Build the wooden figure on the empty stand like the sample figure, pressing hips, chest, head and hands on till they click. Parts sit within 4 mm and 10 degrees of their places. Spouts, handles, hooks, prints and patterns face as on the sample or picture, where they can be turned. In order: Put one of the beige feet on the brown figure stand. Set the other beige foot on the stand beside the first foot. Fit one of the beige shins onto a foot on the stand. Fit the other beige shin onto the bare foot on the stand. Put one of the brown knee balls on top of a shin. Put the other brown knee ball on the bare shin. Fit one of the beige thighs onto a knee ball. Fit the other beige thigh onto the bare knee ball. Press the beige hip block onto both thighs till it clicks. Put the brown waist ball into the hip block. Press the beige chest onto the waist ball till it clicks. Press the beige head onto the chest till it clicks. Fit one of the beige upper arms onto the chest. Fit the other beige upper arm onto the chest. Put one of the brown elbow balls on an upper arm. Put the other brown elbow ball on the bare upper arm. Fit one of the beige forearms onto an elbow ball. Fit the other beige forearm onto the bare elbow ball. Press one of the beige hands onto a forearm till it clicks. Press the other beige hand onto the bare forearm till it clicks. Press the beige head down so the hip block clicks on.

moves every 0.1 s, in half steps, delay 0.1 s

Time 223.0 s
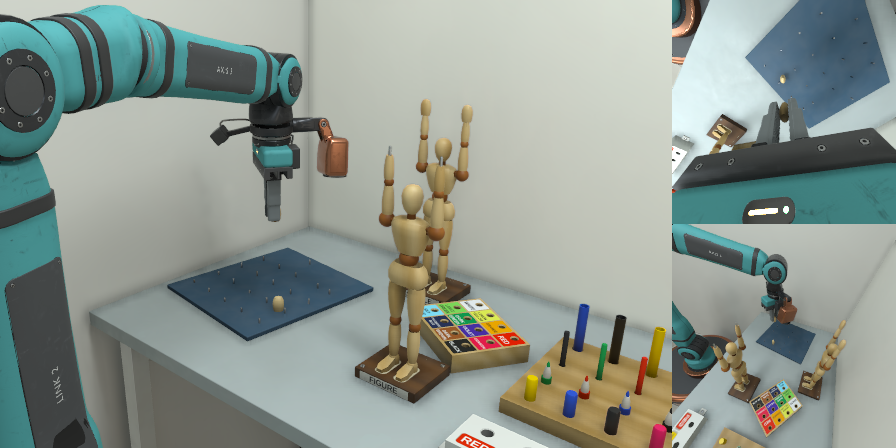C520 R477595520499600500478499597013

R557432445499542498500
R558432447500542500500
R556430447500542500500
R556430447499542498500
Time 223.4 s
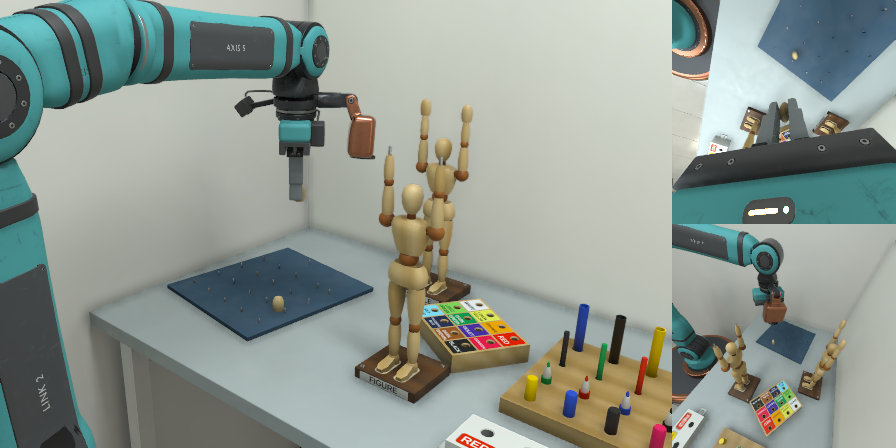C520 R486584512500600501502499600013

R556430447499542498500
R556432447497542499500
R556432447498540501500
R556432447500540500500
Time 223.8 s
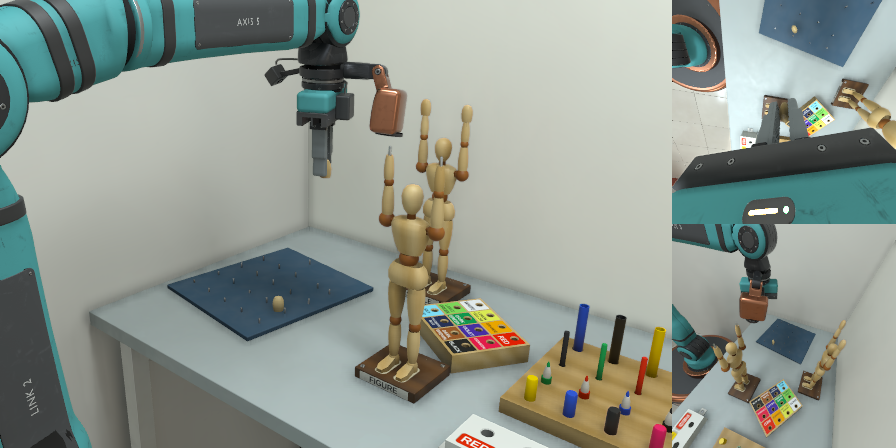C520 R497571502500600501530499595013

R557432445500540500500
R560432442499540498500
R564432440497536499500
R559440444497524499500
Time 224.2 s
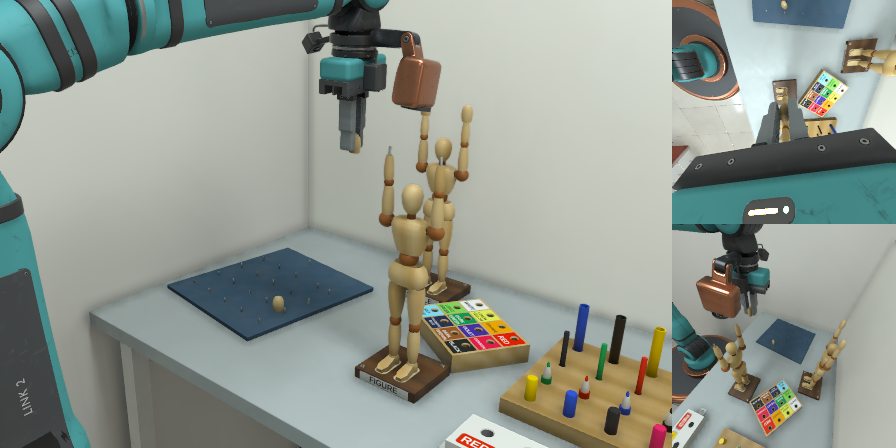C520 R508558491500600501554499584013

R550456454500514500500
R533482468500506500500
R517502482
R506514492
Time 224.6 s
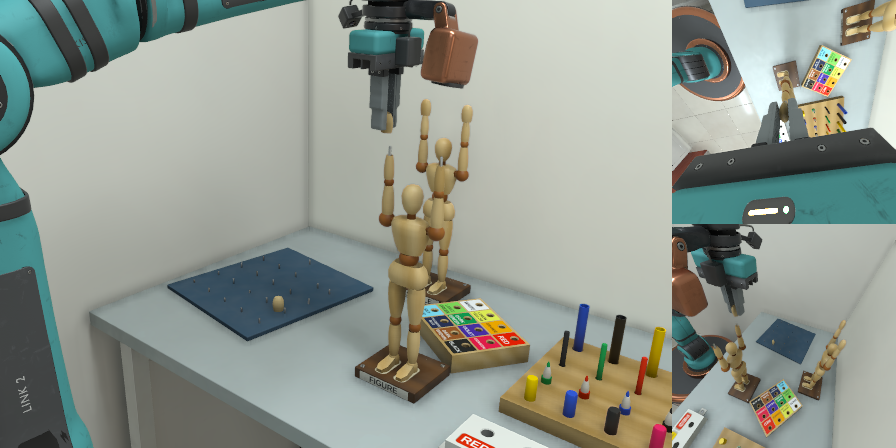C520 R518550483500600501564500577013

R501514497
R497510499
R497504499
R497500499
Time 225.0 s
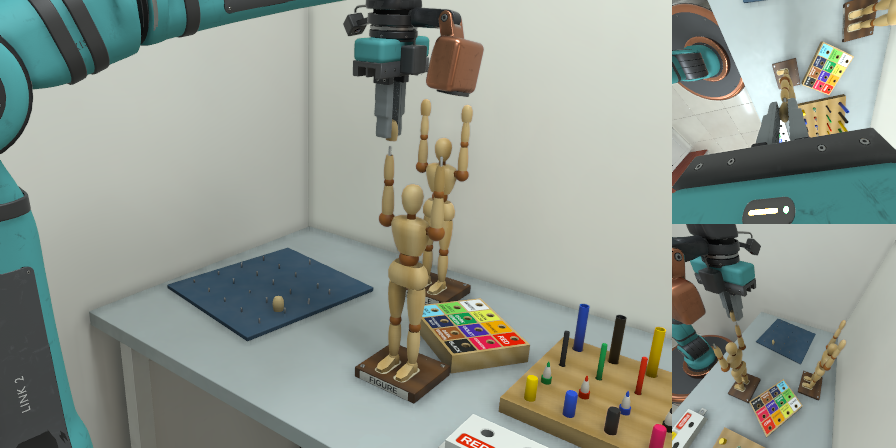C520 R519553482500600500564500577013

hold
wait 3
R496498499
hold
hold
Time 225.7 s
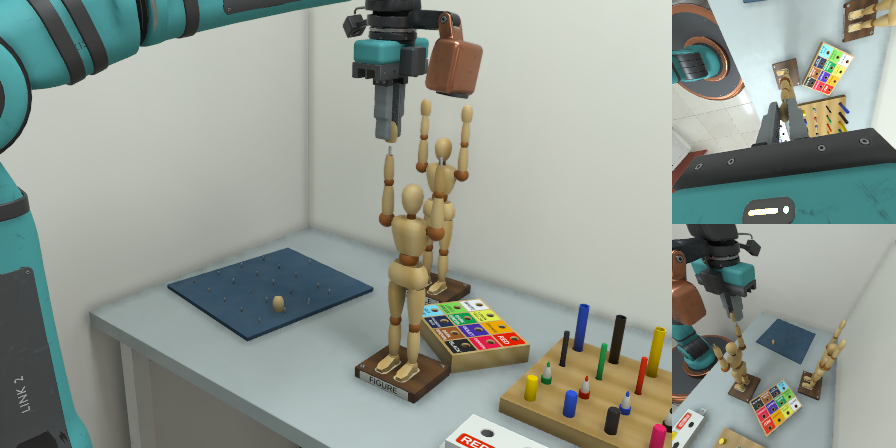C520 R519553482500600500564500577013

hold
R498504501500498500500
R498508501
R498512501500498500500
R497514499
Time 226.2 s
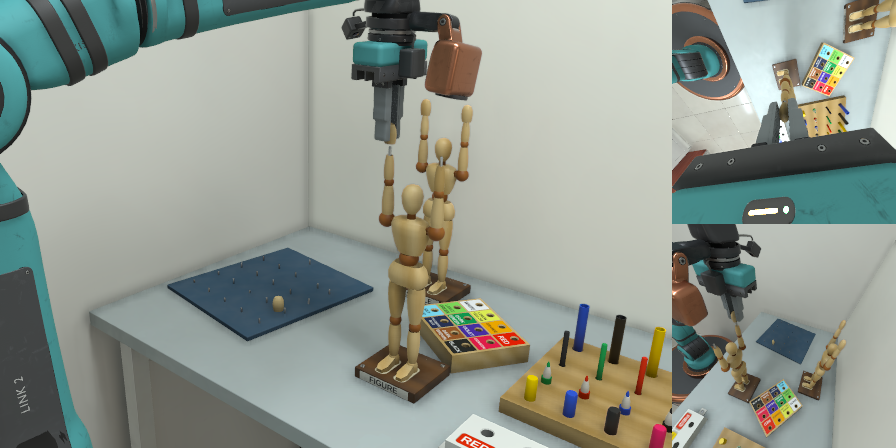C520 R519554482500600500563500577013

R497516499
R497516499
R497510499
hold
